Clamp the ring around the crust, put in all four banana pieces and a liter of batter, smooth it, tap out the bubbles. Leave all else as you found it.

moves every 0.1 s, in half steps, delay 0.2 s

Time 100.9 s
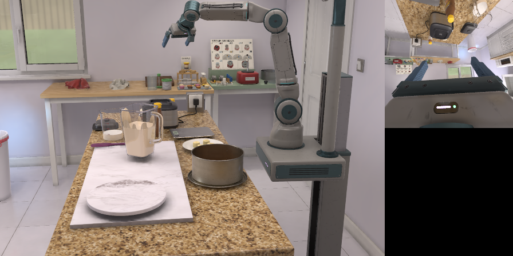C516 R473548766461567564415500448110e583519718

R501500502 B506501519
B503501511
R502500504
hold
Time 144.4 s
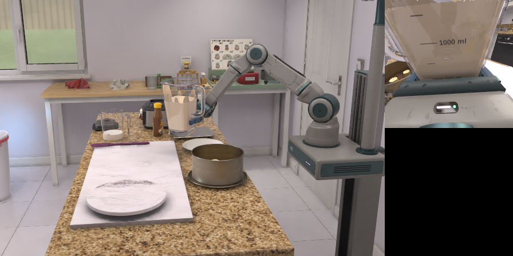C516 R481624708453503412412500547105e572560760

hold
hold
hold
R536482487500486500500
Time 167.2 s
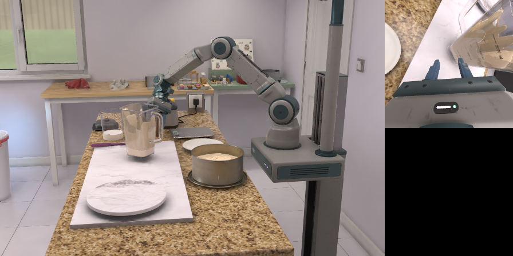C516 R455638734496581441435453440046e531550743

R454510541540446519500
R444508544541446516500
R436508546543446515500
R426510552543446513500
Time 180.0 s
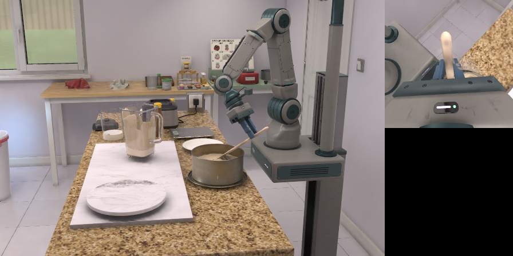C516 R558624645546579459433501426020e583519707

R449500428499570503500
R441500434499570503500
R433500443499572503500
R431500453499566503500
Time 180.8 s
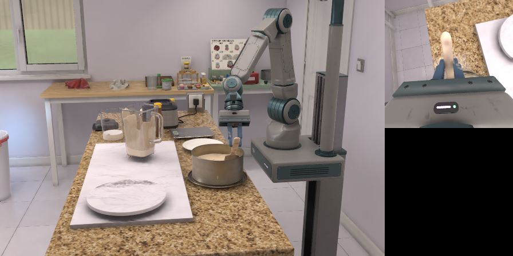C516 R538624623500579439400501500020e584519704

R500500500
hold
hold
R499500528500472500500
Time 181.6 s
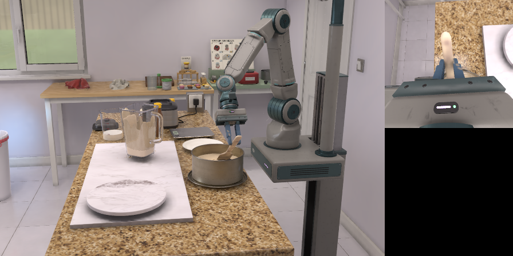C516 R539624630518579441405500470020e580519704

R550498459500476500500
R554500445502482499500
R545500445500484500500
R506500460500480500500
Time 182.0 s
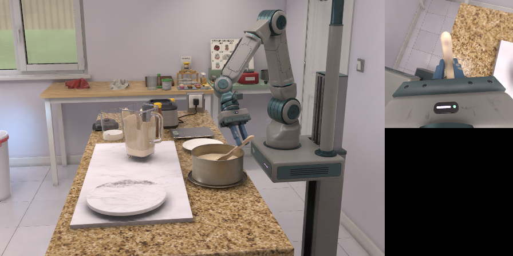C516 R549624623532579448414500449020e577520701

R469500485500478500500
R456500524499478498500
R464498559499482498500
R472496574498482501500
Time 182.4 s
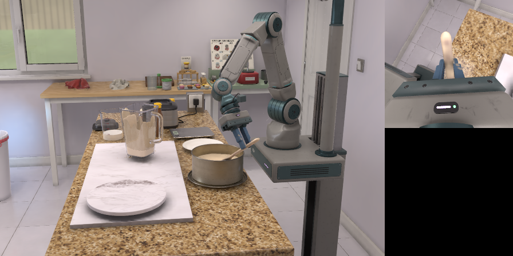C516 R546625620540579453423501436020e571523696

R479498571500478500500
R500502550502460499500
R524502528502442499500
R542500518500434500500
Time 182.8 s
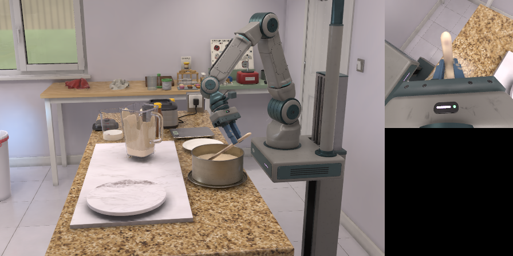C516 R543624635550579464442500419020e568523699

R547500520500432500500
R553498526500432500500
R555500534502434499500
R547498552502434499500
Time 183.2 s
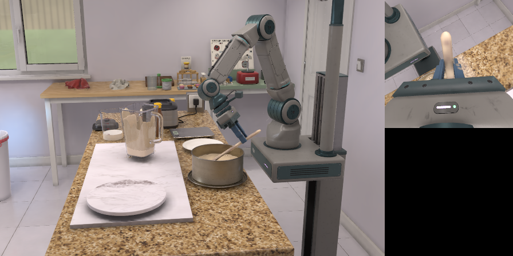C516 R553624640561579493488500401020e566525695

R531498570500434500500
R517498582500434500500
R508500585500432500500
R496498584500432500500
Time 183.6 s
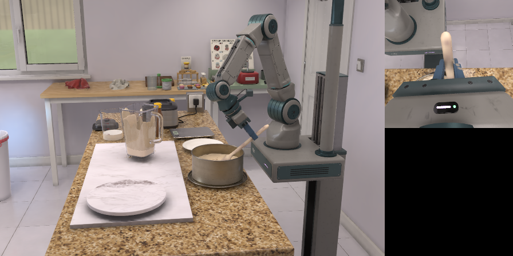C516 R559624653558579519531500405020e569524695

R487498585502432499500
R475500584502434499500
R465500578500434500500
R455498572500432500500
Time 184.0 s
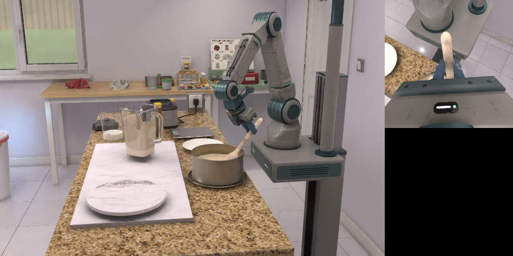C516 R557624671542579545573500432020e573522698

R448498567501432502500
R440500560501434502500
R431500554500434500500
R424500544498432501500
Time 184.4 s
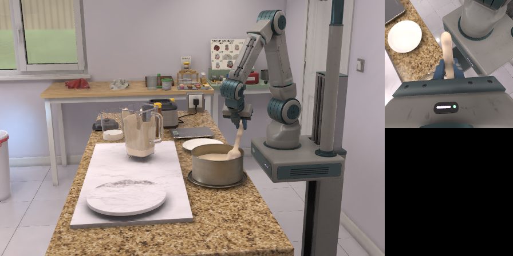C516 R546624685515578560597500475020e578520701

R421500534498432501500
R418500522498432501500
R415500512500432500500
R414500501498432501500
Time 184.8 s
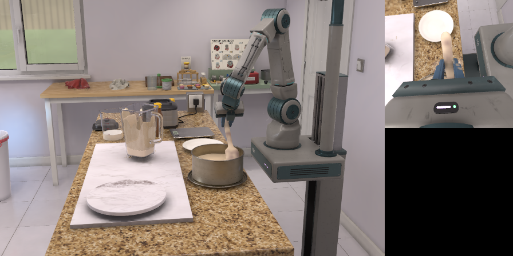C516 R529624693485579560597499525020e583519705

R415500494499432503500
R417498482498434501500
R420496471498436501500
R428482464498442501500
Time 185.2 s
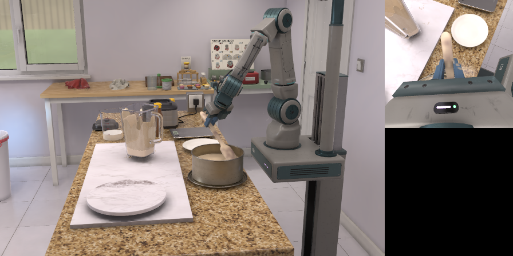C516 R511624691458579545573499569020e584518707

R442464461498452501500
R459444468498468501500
R474430478498480501500
R485418490
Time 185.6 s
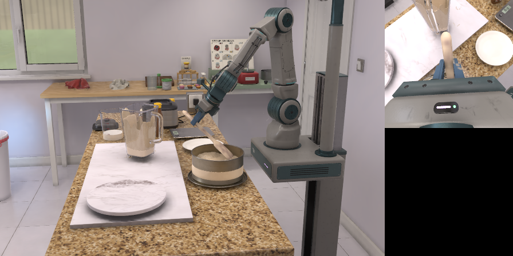C516 R498615683445579527543499590020e587518709

R495418498
R500448500
hold
hold
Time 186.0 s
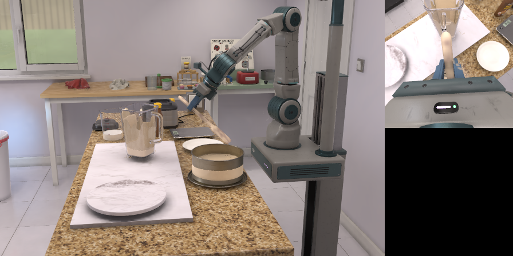C516 R497601682444579525541500591020e595517712

hold
R473482505492524502500
R448464508483548502500
R435460511480556502500
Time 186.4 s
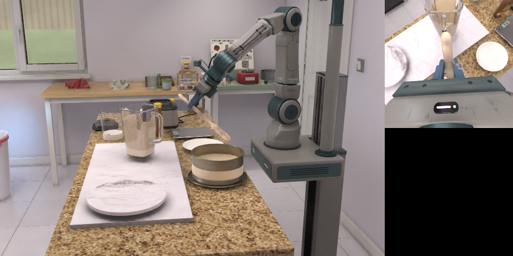C516 R495600683445579527547502588020e593517711

R436460512481556503500
R435462519480558504500
R430470527480558504500
R423480542481556503500
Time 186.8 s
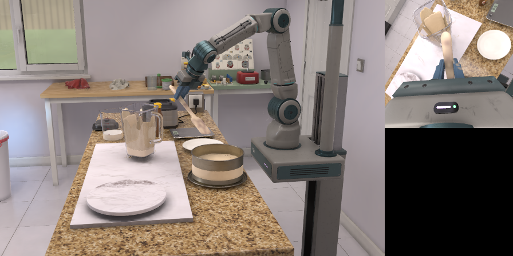C516 R479591686459584537582516554020e579519707

R421488555481556503500
R417496566480558504500
R414500572481558506500
R414502577481556506500
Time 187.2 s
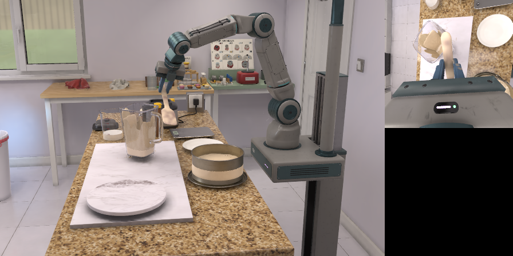C516 R461588698474589538597523512020e561525705

R419502581480556504500
R423502583481556503500
R425502584481556503500
R430508584480556504500
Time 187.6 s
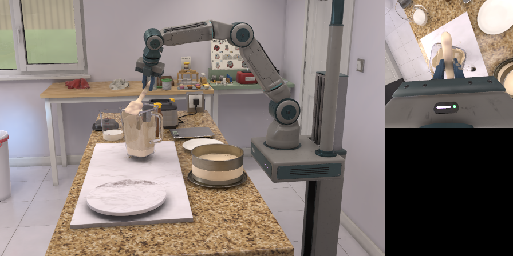C516 R446589714486593534593524473020e541536708

R433516587481556506500
R443540584481556506500
R454566578481556503500
R470592566483550502500
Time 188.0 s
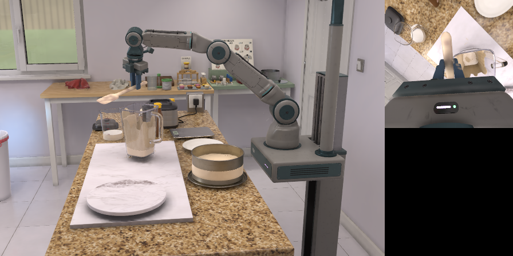C516 R432593732495597523572519433020e520556717

R481614554486544503500
R494620542487540505500
R496622539487536505500
R497624540486536503500
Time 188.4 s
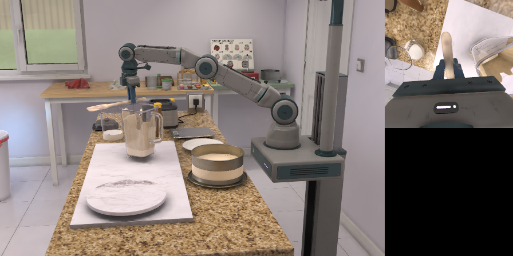C516 R427617744500599513544511411020e514568726

R496624539486536503500
R496622534489532504500
R498616529492526502500
R500606516495516503500
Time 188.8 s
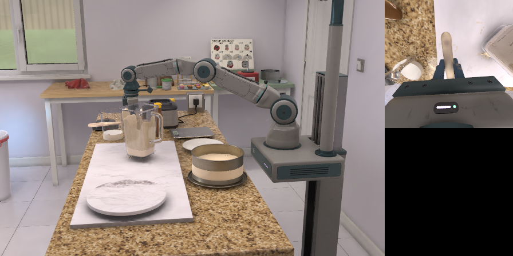C516 R426644752501600503519502402020e512575733

R499592507498506501500
R500564500
R500540500
R502518499
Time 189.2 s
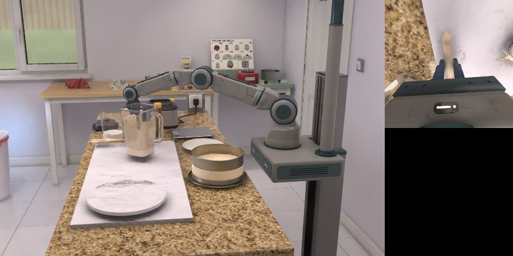C516 R426663755500600500512500401020e509583736

hold
R500504500
hold
hold
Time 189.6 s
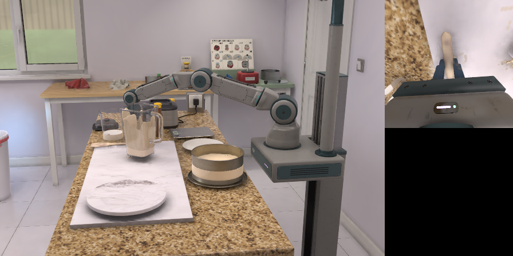C516 R426665755500600500512500401020e509584736

hold
R500500500
hold
hold
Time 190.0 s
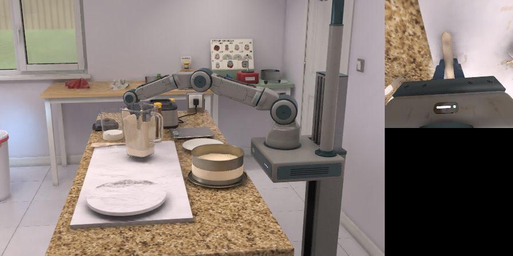C516 R426665755500600500512500401020e509584736

hold
R500500500500500500519
hold
hold
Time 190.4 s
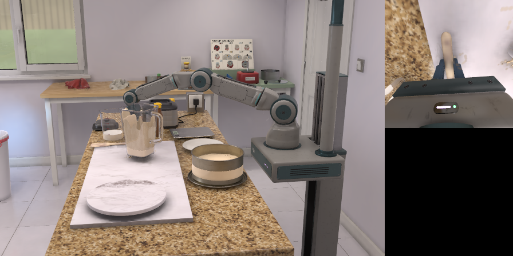C516 R426665755500600500512500401034e509584736

hold
R500498500
R504464498
R509420495500496500500
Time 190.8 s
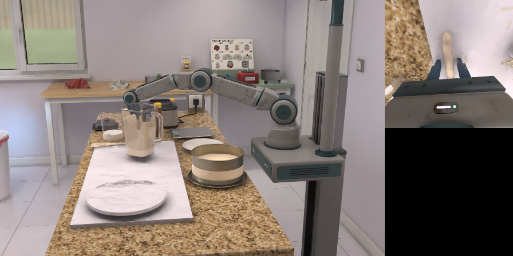C516 R426665755501600500512500401039e509583736

R537412484501482502500
R573438471500468500500
R599458460499458498500
R610466451499454498500
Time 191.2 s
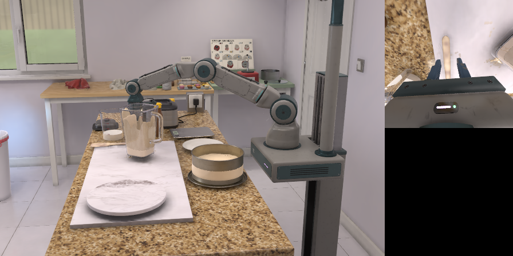C516 R434650751500600501524501403039e516565734

R616472441500456500500
R617474434500460500500
R610474426499468498500
R602472419499474498500
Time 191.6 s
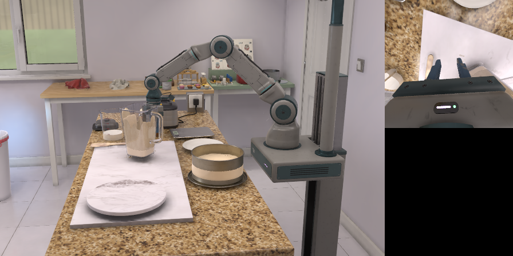C516 R462643737499600501556501417039e535542729

R594472410499476498500
R590472403499478498500
R580474397499480498500
R573474392499480498500
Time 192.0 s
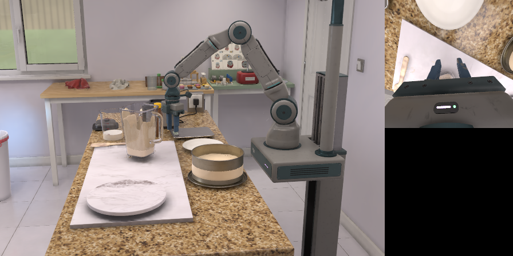C516 R480638720499600500568501427039e552529722

R565474385499482498500
R555474381499488498500
R547474378499492498500
R544476376499492498500
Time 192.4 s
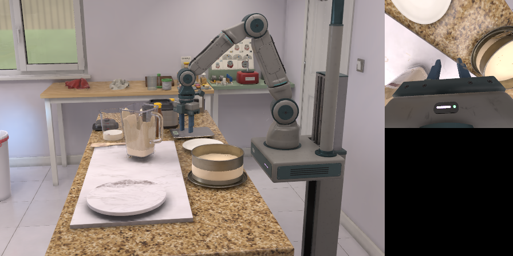C516 R494633696499600500577501436039e564523714

R534494392
R523524426500498500500
R512536459
R503520485
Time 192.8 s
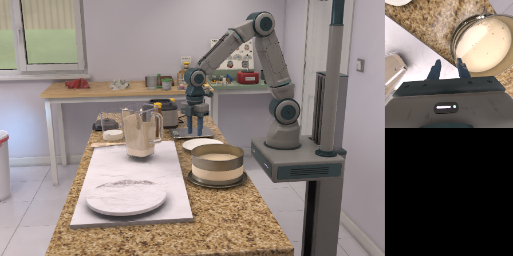C516 R502632674499600501579501439039e565523708

R501504497
hold
hold
hold
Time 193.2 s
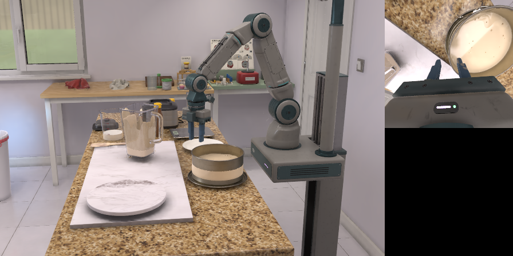C516 R502635672499600500579501439039e564524707

hold
hold
hold
hold
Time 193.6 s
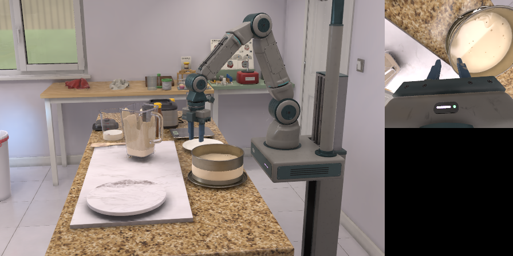C516 R502635672499600500579500439039e564524707

R502530499499498498488
R502560499
R500568500
R501556502500498500500
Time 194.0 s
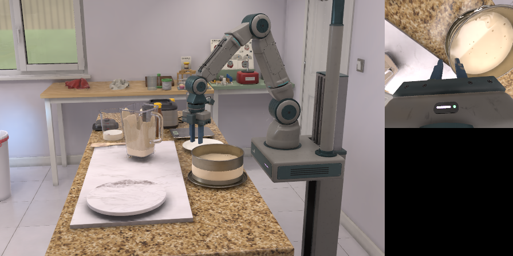C516 R503641672500600500580500440027e560525706

R503532501
hold
hold
hold
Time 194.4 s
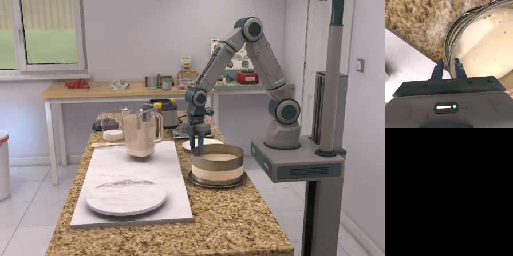C516 R503649672500600500580500441027e555528705

hold
R500500500500500500473
hold
hold
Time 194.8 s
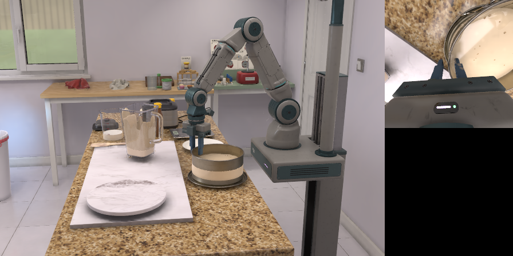C516 R503649672500600500580500441023e555528705

hold
R498498501
R503484496506500506500
R510466492510502515500
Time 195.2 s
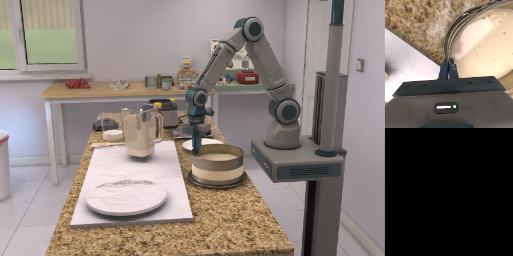C516 R503649672500600500581500441002e555528705

R511466492510502515500
R504480495504500507525
R495508503497500495500
R489526508491500487500
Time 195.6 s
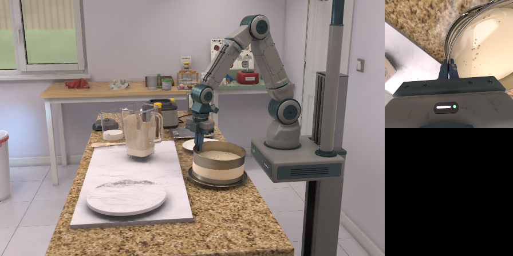C516 R504644671493600505580508441002e561525703

R491528509492500489500
hold
R500502500499500498500
R502498499500500500472
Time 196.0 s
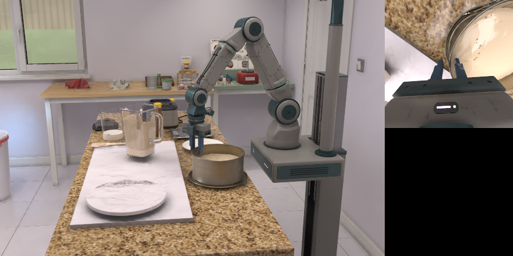C516 R502649672500600500580500441028e555528705

hold
hold
hold
hold
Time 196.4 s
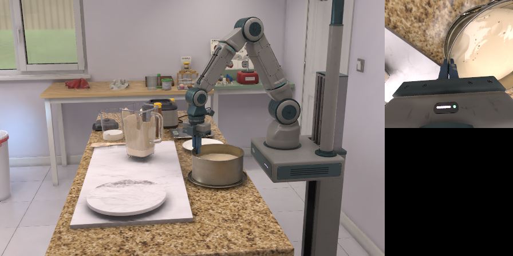C516 R503648672500600500581500441002e555528705

R504486498504500507500
R510468492510502515500
R510466492510502515500
R504480495505500509525
